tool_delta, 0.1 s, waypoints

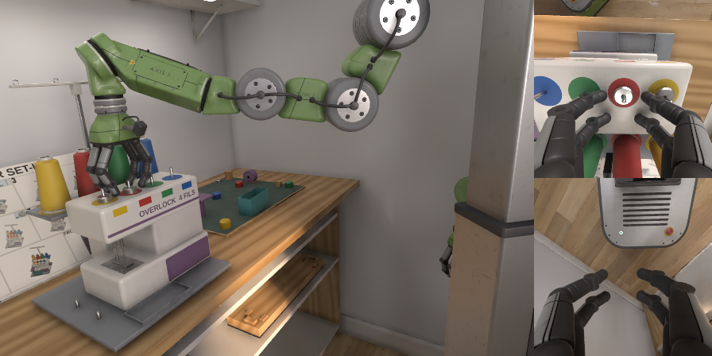R 528 586 897, 0 100 0, -99 0 -13, 40, tips 18 -28 146, 18 28 147, -18 28 147, -18 -28 147. L -316 196 708, -3 100 1, -55 0 -84, 46, tips 18 32 146, 18 -30 146, -18 -25 146, -18 25 146. Base. Camera 1236, -2 27 96, 100 7 0

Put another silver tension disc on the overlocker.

R499500500500500500501i500500500m500500500r500500500 L500495482500500500502t500496501i500495502m500498500r500501500 B499500500
